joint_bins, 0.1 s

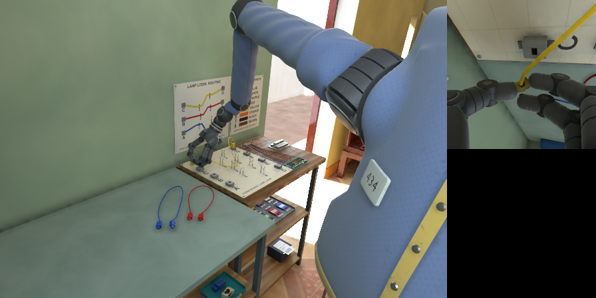R joints 136 66 122 78 54 20 4, 405 -991 65, 55 16 -82, -49 85 -16, 5, tips 0 -16 159, 15 18 160, -15 5 159. Torso joints 742. Base. Camera 399 287 684, -10 -91 -40, -100 9 5

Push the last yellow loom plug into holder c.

121 118 126 138 125 113 105 0 128 129 128 128 128 128 128 128 128 128 128 128 128
